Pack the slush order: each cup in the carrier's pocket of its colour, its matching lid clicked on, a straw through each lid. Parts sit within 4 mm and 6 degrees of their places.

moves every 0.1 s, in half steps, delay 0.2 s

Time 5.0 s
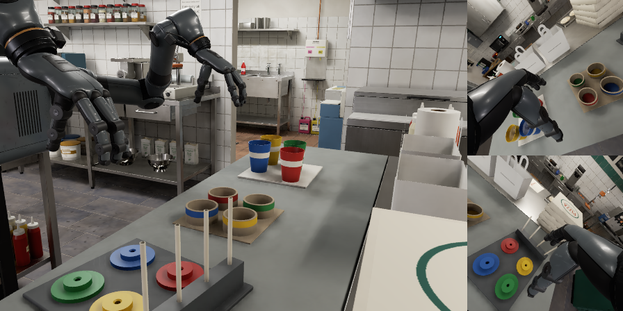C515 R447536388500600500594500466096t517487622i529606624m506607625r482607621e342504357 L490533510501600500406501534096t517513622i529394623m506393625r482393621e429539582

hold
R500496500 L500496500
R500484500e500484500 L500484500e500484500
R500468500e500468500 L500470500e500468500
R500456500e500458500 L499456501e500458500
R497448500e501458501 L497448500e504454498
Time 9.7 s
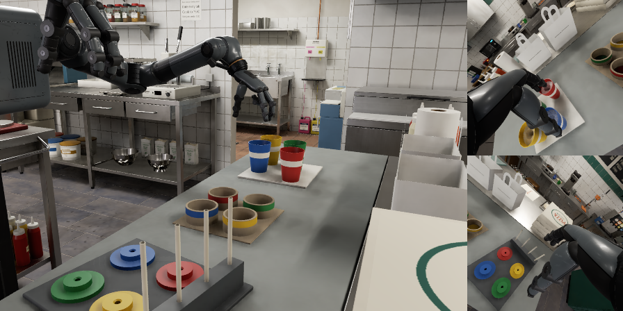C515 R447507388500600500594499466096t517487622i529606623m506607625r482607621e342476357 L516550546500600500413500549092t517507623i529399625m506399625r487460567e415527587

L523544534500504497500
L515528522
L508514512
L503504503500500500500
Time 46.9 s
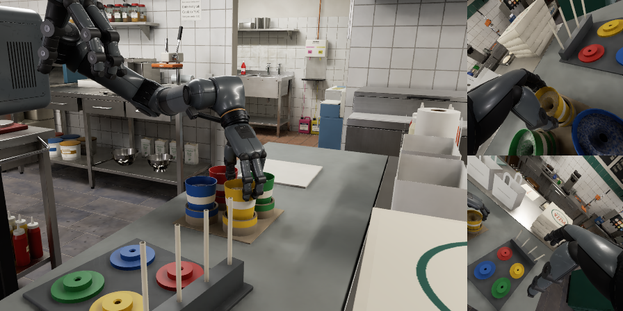C515 R447507388500600500594500466096t517487622i529606623m506607625r482607621e342476357 L506574449500600500450500587064t517494624i527414625m506413624r486457556e439537540

L500500500
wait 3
Rr501492501
Rr503463497
Rr505438472
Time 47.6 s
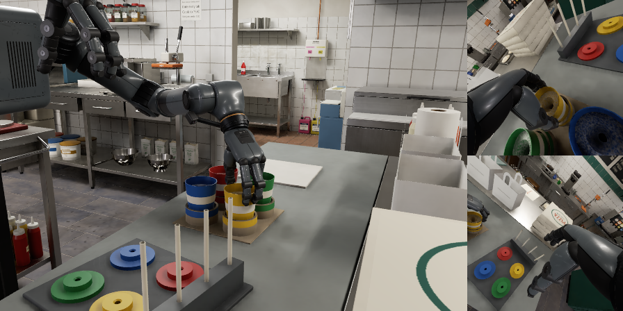C515 R447507388500600500594500466096t517487622i529606623m506607625r482607621e342476357 L506575450500600500450500587064t517494624i527414625m506413624r486457556e439538540

Rr504447451
Rr502473455
Rr500494476
hold
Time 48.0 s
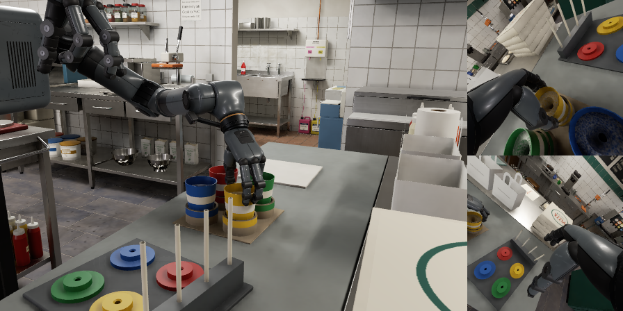C515 R447507388500600500594500466096t517487622i529606623m506607625r487545595e342476357 L506575450500600500450500587064t517494624i527414625m506413624r486457556e439538540

Rr500500495
R502506504t500505502i499495501m500494500r500501496 Lt501494500i500503500m500503500
R503516511t500511502i499489501m500489500 Lt500499500i500501500m500501500
R505534521500498500500t500511502i499489501m500488500 L500498500t500501500i500499500m500499500
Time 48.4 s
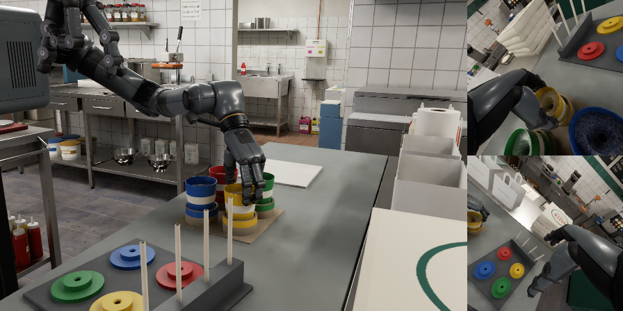C515 R447507388500600500594500466096t517487622i529606623m506607625r487540570e342476357 L506575450500600500450500587064t517494624i527414625m506413624r486457556e439538540

R509550529t500510500i499488500m500488500 Lt500501500i500498500m500498500
R512566538500496500500t500510500i499489500m500488500 L500496500t500502500i500497500m500498500
R514580545500496500500t500510500i500496500m500495500 L500496500t500503500i500497500m500497500
R513590546500496500500t500504500i500496500m500495500 L500488500t500509500i501492500m500492500r500501504
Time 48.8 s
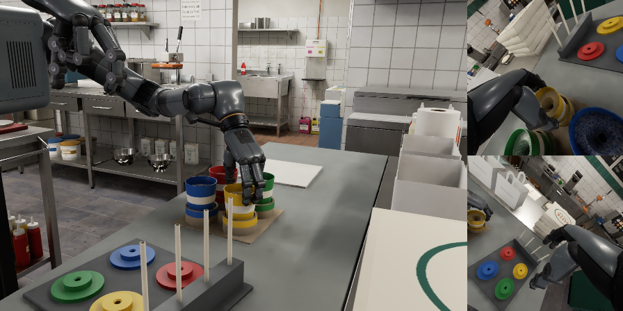C515 R448514392500600500594500467078t517499624i528593625m506594625r487541567e344478356 L506575450500600500450500587067t517496624i527412625m506412624r486457556e439538540

R514592545500496500500t500503500i500497500m500497500 L501476501t500511500i501489500m500489500r500501505
R512594543500496500500t500502500i500499500m500498500r500500499 L502468513500498500500m500491500r500501505
R512592540500496500500t500515499i500493500m500493499r500500497e535546499 L505464534500494500500r500501505
R509594538500494500500t500499500i500500499m500499500r500500499e533548502 L510462557500490500500r500501505
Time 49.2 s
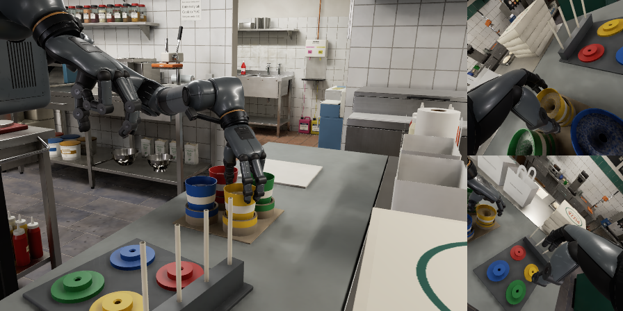C515 R451530400500600500595500469063t517507624i527586625m506586625r487541567e353486355 L506573449500600500450500587080t517502624i528406625m506406625r487458559e440537540

R509596535t500510499i500494499m500494499r500500499e530552505 L513464579500486500500r500501504e499496528
R509600529500496500500t500494500i500502500m500503500r500500501e527556508 L515464594500482500500e487492563
R507598522500496500500t500496500r500500501e523554510 L515464597500482500500
R504594517500496500500e512554508 L517462598499482501500
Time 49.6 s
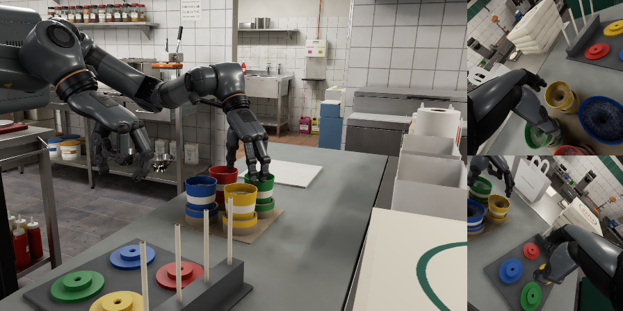C515 R454553410500600500596500473052t517513624i527582624m506582624r487541565e360497356 L508565461500600500444500583092t517508623i529399625m506399625r487460566e438536548

R502582510501496499500e506544508 L517460598499482501500
R500564506i500501500 L515462597501482501500
R499544501 L517462595501482501500
R500524500500498500500 L518462597500480500500
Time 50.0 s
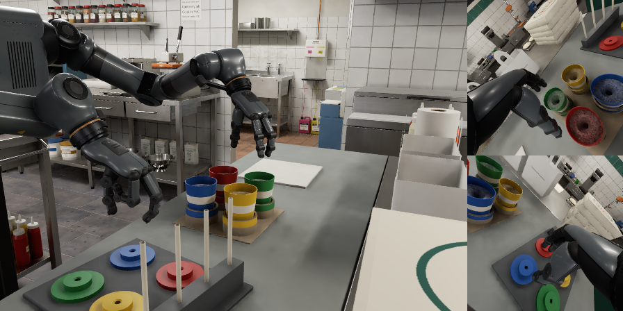C515 R455573414500600500597500476058t517510624i527583625m506584624r487541566e364508358 L511556482500600499433501574092t517508623i529399625m506399625r487460566e435532562

R500510500 L517462598500480500500
L517462598501482501500
L517462595501482501500
L516464590500482500500
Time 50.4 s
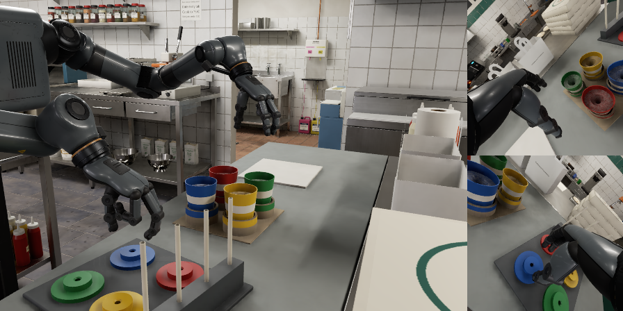C515 R455579414500600500597500477058t517509624i527584625m506584624r487541566e364512359 L514549501500600499424501565092t517508623i529399625m506399625r487460566e430528573

L514468580500484500500
L511476563501488501500
L507484544503492500500
L504490525
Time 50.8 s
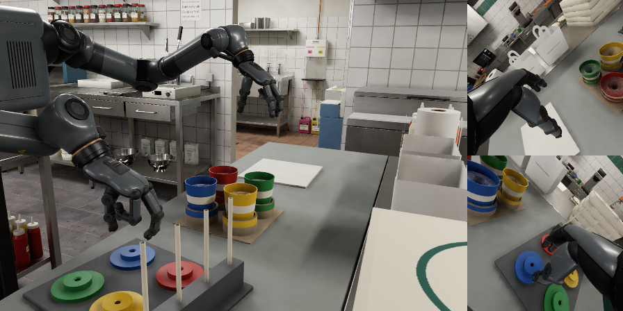C515 R455579414500600500597500477058t517509624i527584625m506584624r487541566e364512359 L518540523500600499416501554092t517508623i529399625m506399625r487460566e426523580

L502496510500498500500
hold
hold
R500514500t500505500i500495500m500495501
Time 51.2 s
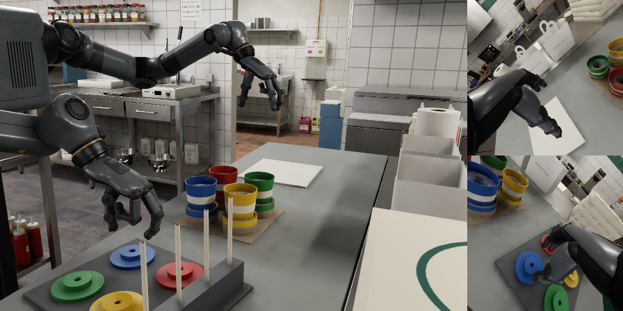C515 R455579414500600500597500477058t517509624i527584625m506584624r487541566e364512359 L519538529500600500414500550092t517508623i529399625m506399625r487460566e425521582

R500530500
R500542500i500495500m500495500
R501546499t500504500i500495500m500494500
R500542500t500504500i500495500m500495500
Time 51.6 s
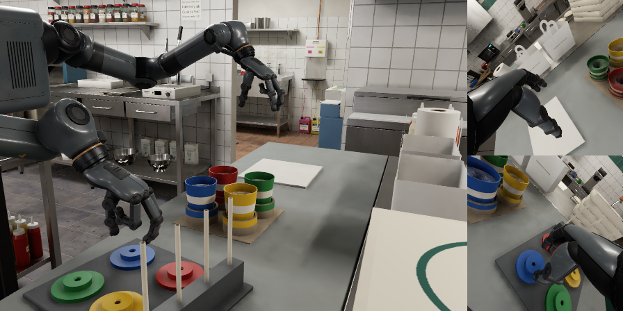C515 R455581414500600500597500477054t517512624i527581625m506582625r487541566e364514360 L519538529500600500413500550092t517508623i529399625m506399625r487460566e425522582

R499528499t500504500i500495500m500495500
R499514499t500499500i500495500m500495500
Ri500495500m500495500
Ri500495500m500495500
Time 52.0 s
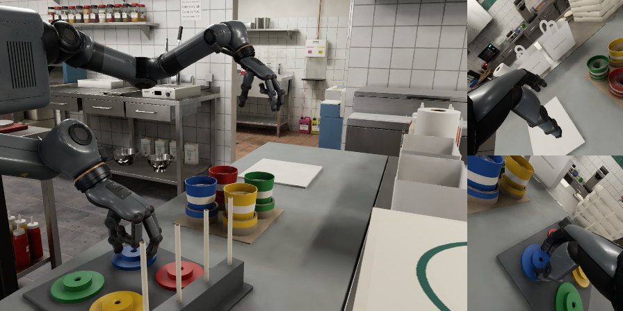C515 R455590414500600500597500477042t517516624i526575625m506575625r487541566e365518361 L519538529500600500413500550092t517508623i529399625m506399625r487460566e425522582

Ri499494500m500495500
Rm500495500
Ri499493500m500495500
Ri500499500m500494500
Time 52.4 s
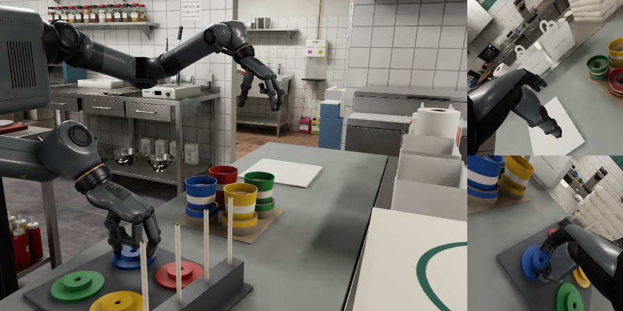C515 R456590414500600500597500477040t517515624i526572625m506569625r487541566e364518361 L519538529500600500413500550092t517508623i529399625m506399625r487460566e425522582

Rt500507499i500496499m500498499
R497504500t501514498i500494498m500497498r500500498
R499490501t501520497i499491498m500494497r500500497e504490498
R500472503t501520497i499491498m500492497e504480496
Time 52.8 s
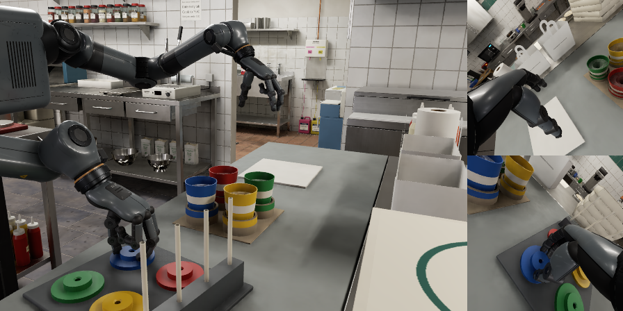C515 R456590414501600500597499477038t517513624i526570625m506565625r487541566e364518361 L519538529500600500413500550092t517508623i529399625m506399625r487460566e425522582

R506448508500498500500t502520497i499489498m500491497r500500497e510470495
R512432519500494500500t502514498i499491498m500493498r500500497
R525424538500492500500
R537424557500490500500r500500497
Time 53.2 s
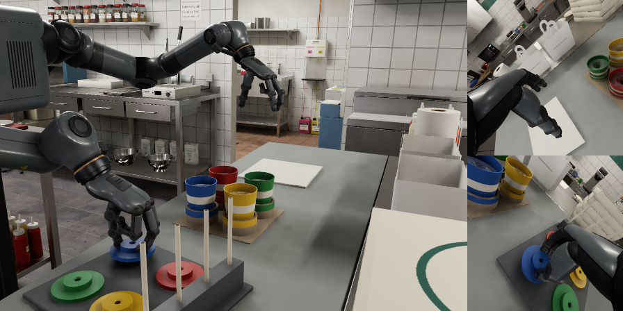C515 R456585415500600500597500477035t516516624i526569625m506565625r487541563e365515360 L519538529500600500413500550092t517508623i529399625m506399625r487460566e425521582

R545436572499488501500
R551448581499488501500e576490538
R554460586500490500500r500501498e579496549
R557468589501490499500e577498555
